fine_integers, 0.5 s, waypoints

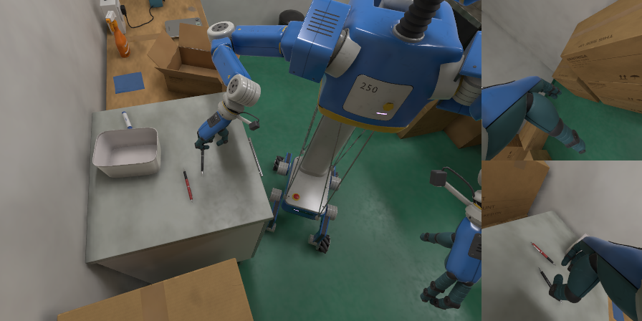R 373 -447 1041, 0 0 -100, 63 -78 0, 13, tips 17 27 106, 17 66 108, 6 44 74. L 603 99 1208, 0 0 -100, -100 0 0, 96, tips 15 12 123, 21 -106 124, 4 -106 125. Base. Camera 795 -248 1731, -50 -12 -86, -30 95 4
37305,-44732,104138,-29594,-10439,-53,1269,1693,2709,10644,1738,6574,10776,619,4383,7418,60322,9939,120787,22213,-22207,-28,9600,1519,1195,12311,2118,-10565,12424,410,-10619,12530,0,0,0

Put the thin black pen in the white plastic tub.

35135,-50583,92731,-30933,-5328,30,1182,1694,2795,10656,1736,6597,10762,616,4414,7460,60338,9936,120777,22220,-22211,-45,9600,1519,1195,12311,2118,-10565,12424,410,-10619,12530,-1,-10,4
